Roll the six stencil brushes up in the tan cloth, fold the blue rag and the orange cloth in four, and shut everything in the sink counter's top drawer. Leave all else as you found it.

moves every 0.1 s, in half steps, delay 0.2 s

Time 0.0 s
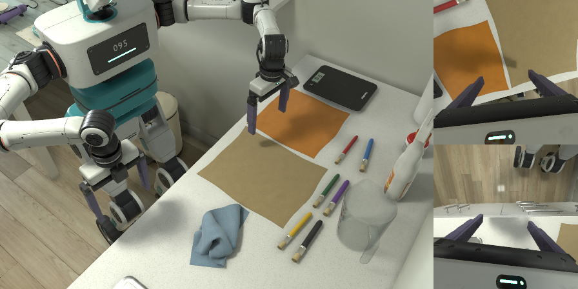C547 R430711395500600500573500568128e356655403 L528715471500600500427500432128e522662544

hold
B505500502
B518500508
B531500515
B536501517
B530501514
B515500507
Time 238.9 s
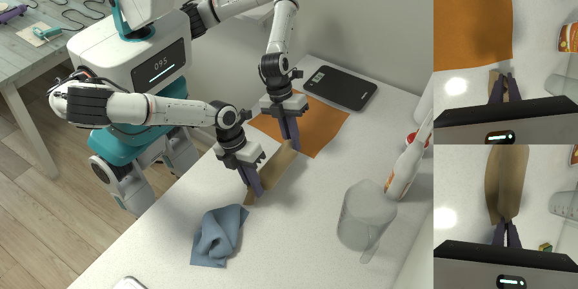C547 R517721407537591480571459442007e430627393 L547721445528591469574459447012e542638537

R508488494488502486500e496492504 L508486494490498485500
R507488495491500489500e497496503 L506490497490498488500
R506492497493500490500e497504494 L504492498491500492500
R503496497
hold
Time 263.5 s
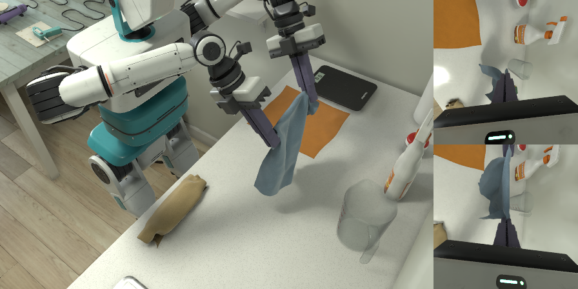C547 R523666402553583482560448439002e416620392 L550666437531583454574449457002e536626541

hold
hold
hold
hold
hold
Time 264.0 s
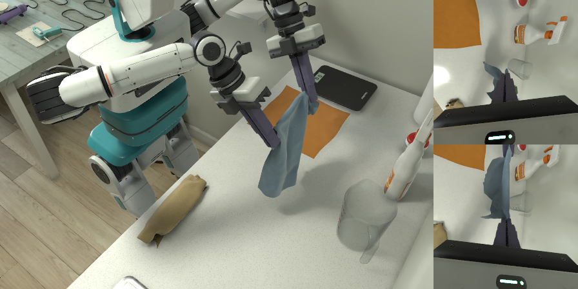C547 R523666402553583482560448439002e416620392 L550666437531583454574449457002e536626541

hold
hold
hold
hold
hold
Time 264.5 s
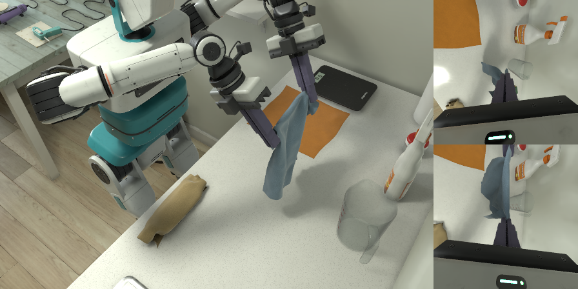C547 R523666402553583482560448439002e416620392 L550666437531583454574449457002e536626541

hold
hold
hold
hold
hold
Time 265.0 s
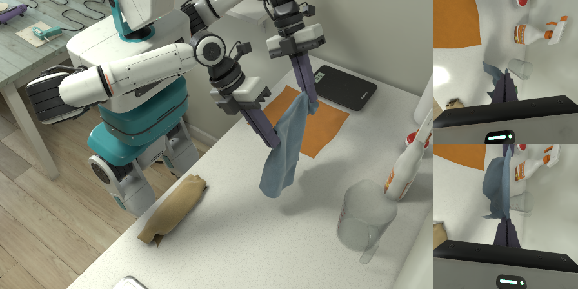C547 R523666402553583482560448439002e416620392 L550666437531583454574449457002e536626541

hold
hold
hold
hold
hold
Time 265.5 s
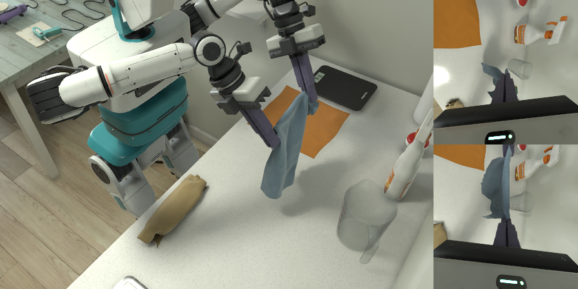C547 R523666402553583482560448439002e416620392 L550666437531583454574449457002e536626541

hold
hold
hold
hold
hold
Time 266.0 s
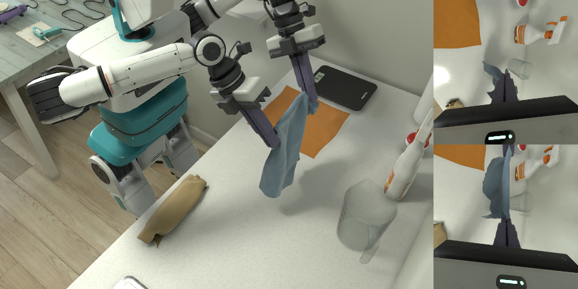C547 R523666402553583482560448439002e416620392 L550666437531583454574449457002e536626541

hold
hold
hold
hold
hold
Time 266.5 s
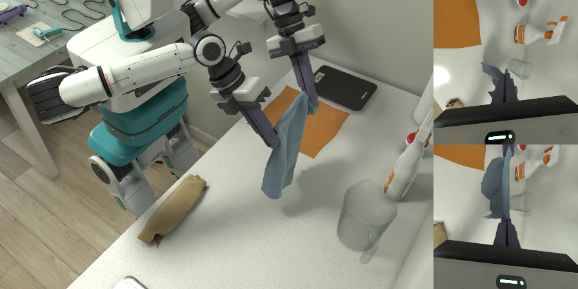C547 R523666402553583482560448439002e416620392 L550666437531583454574449457002e536626541

hold
hold
hold
hold
hold
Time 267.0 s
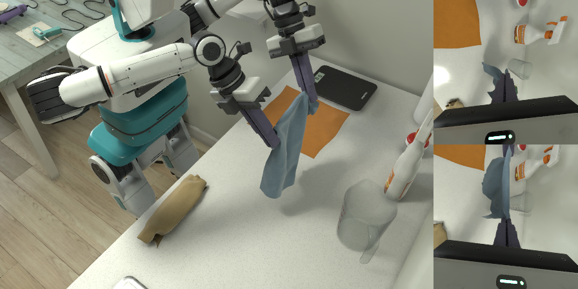C547 R523666402553583482560448439002e416620392 L550666437531583454574449457002e536626541

hold
hold
hold
hold
hold
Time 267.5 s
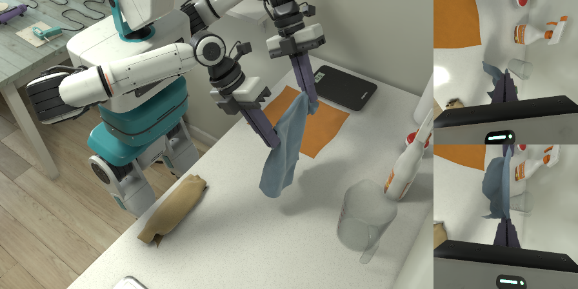C547 R523666402553583482560448439002e416620392 L550666437531583454574449457002e536626541

hold
R504500490497500500500 L504500490500500497500
R506500476 L508500477
R510502463496500499500 L510500466500498494500
R511502456494502497500 L513500457498498493500
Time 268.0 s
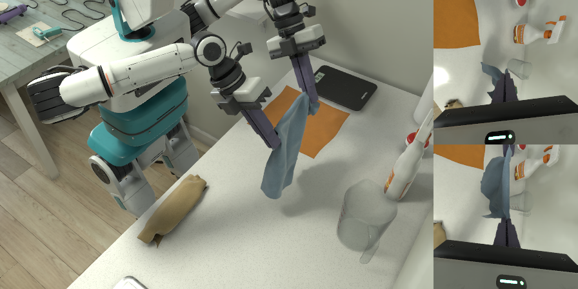C547 R524666400553583481560448440002e416620392 L550666435532583454574448457002e536626540

R511498453494502497500 L514500456498500493500
R511500453494500497500 L515500457500500494500
R511504456494500497500 L514502458500500494500
R508506459496502499500 L510508463500500494500
R503514470497502500500 L505518474
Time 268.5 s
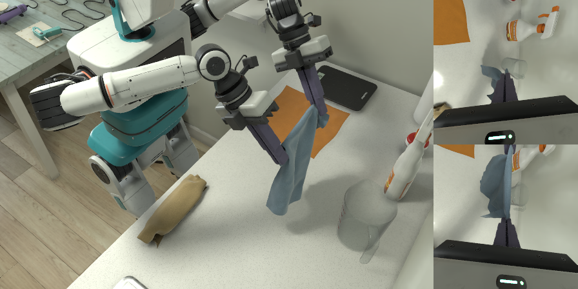C547 R527666388554581477559444442002e417623390 L554666424536581454571444457002e534625529

R498526482499500501500 L499526486
R493536493500500503500 L493536496501500501500e501504496
R489540503502500504500 L487542505503500503500
R485542510502498504500 L486540512504500504500
R485542516503498506500e491502495 L485542519503500506500
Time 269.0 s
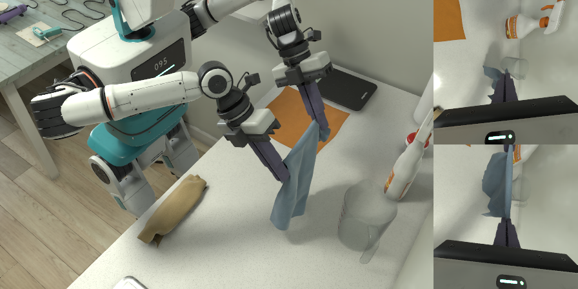C547 R526673382553581476560444442002e417626387 L554673419537581455571444457002e534627524

R484540520503500506500 L485540522503502506500
R484538523503500506500 L485538525504502504500
R483538525503498506500 L483538525506502505500
R483538525503498506500 L483538525506500505500
R484538526503500506500 L484538526506500505500
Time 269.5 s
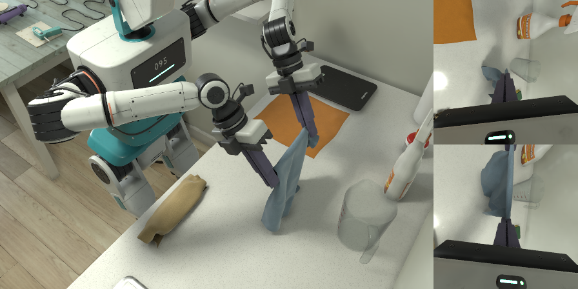C547 R522684387549584478563448442002e415627386 L550684424533584457572448454002e537629527

R484538526505500507500 L484538526504502504500
R484538526505498507500 L484538526504502504500
R483536528505498507500 L483536528506500505500
R481536529504498507500 L481534529507500507500
R481534529505498507500 L481534529506502508500
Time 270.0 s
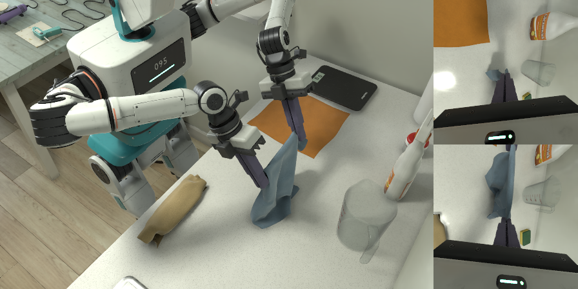C547 R517695395544588482566454441002e416629385 L545695432529587461574454451002e539633531

R481534529505500507500 L480534528506502508500e503504517
R480534530505500507500 L480534530505502507500
R478534529507498507500 L480532530506502505500
R480534530507498507500e503502500 L481534529507500507500
R480534530506498508500 L480534528506500508500
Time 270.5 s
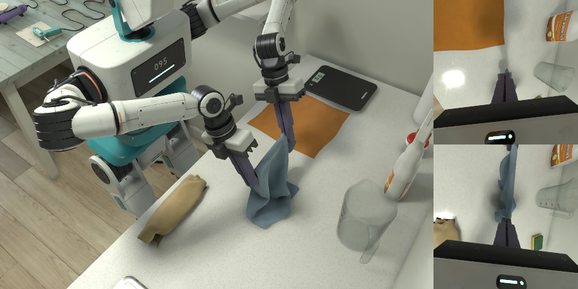C547 R512704403539591486569461440002e417631384 L539704440523591465576461448002e541635536

R480532530504498507500 L478534529504502507500
R480532530505500507500 L480534530505502507500
R478532529506500508500 L479532532506502508500
R476532532506498508500 L477530531506502508500
R476530532506498508500 L477528531507500507500
